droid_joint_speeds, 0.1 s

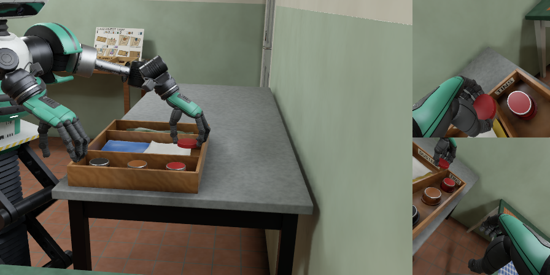R joints 104 74 -87 138 69 -68 50, 421 -160 990, 1 1 -100, 94 33 1, 63, tips 15 8 125, 21 86 126, 3 86 125, -12 86 122, -27 88 109. L joints 72 47 -61 109 42 -90 66, 561 177 942, 0 0 -100, -97 -24 0, 52, tips 15 -13 124, 21 -80 125, 4 -80 125, -12 -72 122, -27 -75 110. Torso joints 226. Base. Camera 1070 -822 1325, -39 86 -32, 91 42 3

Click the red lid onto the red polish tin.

[0.00, 0.00, 0.00, 0.00, 0.00, 0.00, 0.01, 0.34, 0.000, 0.000, 0.000, 0.000, 0.000, 0.000, 0.000, 0.000, 0.000, 0.000, 0.000, 0.000, 0.000, 0.000, 0.000, 0.04, -0.40, -0.10, -0.16, -0.20, -0.24, 0.28, 0.61, 0.000, 0.000, 0.000, 0.000, 0.000, 0.000, 0.000, 0.000, 0.000, 0.000, 0.000, 0.000, 0.000, 0.000, 0.000, 0.000, 0.000, 0.000, 0.00]
